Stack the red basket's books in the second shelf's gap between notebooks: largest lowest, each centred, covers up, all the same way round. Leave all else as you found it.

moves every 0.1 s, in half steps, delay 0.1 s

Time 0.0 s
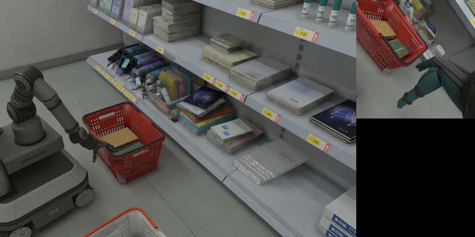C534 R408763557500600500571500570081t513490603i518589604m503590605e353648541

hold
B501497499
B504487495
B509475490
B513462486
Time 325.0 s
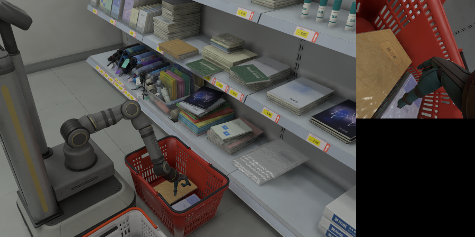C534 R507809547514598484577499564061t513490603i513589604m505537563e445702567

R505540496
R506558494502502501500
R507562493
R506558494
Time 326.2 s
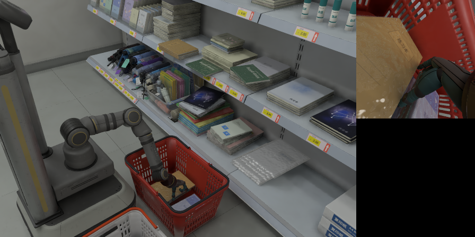C534 R503823552514598485577499563061t512490603i512589604m505537562e445712569

R491472511
R499460502
R501456498
R501466498
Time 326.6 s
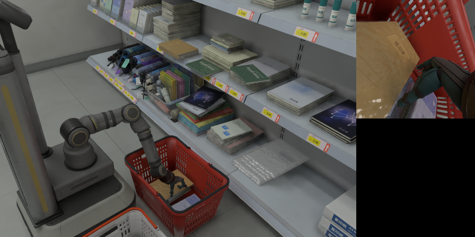C534 R502817553514598485577499563061t513490603i513589604m505537562e444707570

hold
hold
hold
hold
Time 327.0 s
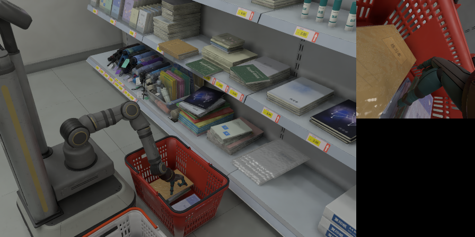C534 R502816553514598485577499563061t513490603i513589604m505537562e443705571

hold
Ri501500500m500500503
Ri503500500m500504519
Ri504500501m499523537
Ri504500500m498544536
Rm498543522
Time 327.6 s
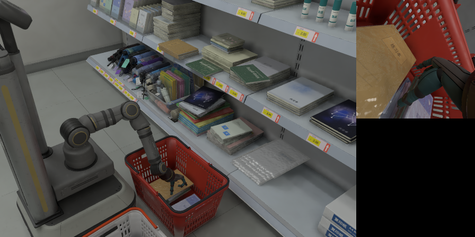C534 R502816553514598485577499563071t513490603i517589604m502557599e443705571

Rm501528506
Rm501516500
hold
hold
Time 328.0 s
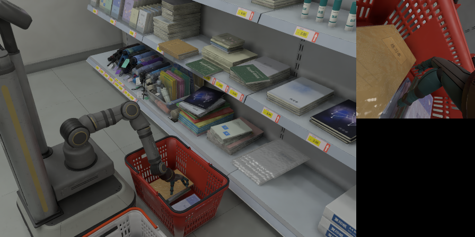C534 R502816553514598485577499563081t513490603i518585605m503588605e443705571

hold
R488496514495476504500t500509501i500497500m500494500
R476492530490452508500t500515501i500491500m500488500
R467488543485432512500t499515501i500492500m500487501
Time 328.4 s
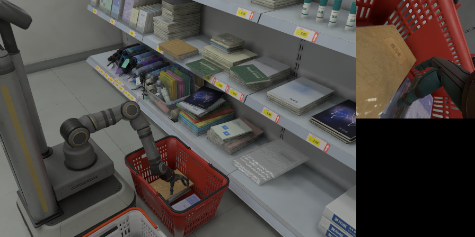C534 R501815554514598485574500567077t513495604i517582606m504586605e443704571

R463486550484424513500t499512500i500494498m500487500
R460488550483422515500t500506500i500493499m500490500e483492522
R459488552483422515500t500504500i500497500m500495500e481498526
R460488550483422515500i500495500m500497500e476498530
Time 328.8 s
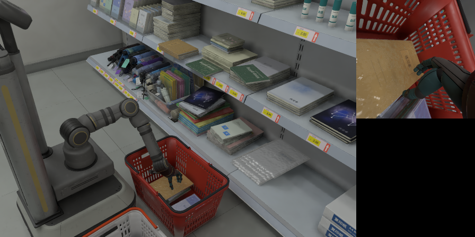C534 R495813562514597481541511591051t513508605i517572605m504571605e441703574

R458488549483422515500t500506500i500497500m500499500
R460486550483422515500t500501500i500499500m500499500
R458486549483422515500t500504500i500497500m500498500
R460486550483422515500t500498500i500499500m500499500
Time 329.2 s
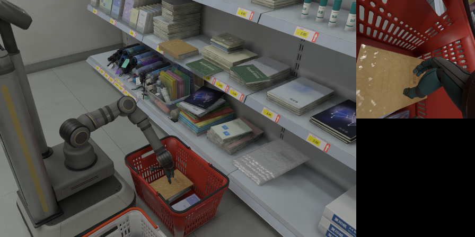C534 R489812570515596479498522598045t513512605i517569605m504569605e437703578

R458488549483422515500
R460488550482422512500
R462488547484426513500
R473490535489446510500
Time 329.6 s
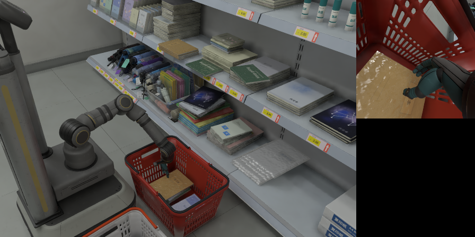C534 R482810578518596476456529585045t513510605i517568605m504568605e432704583

hold
hold
hold
hold
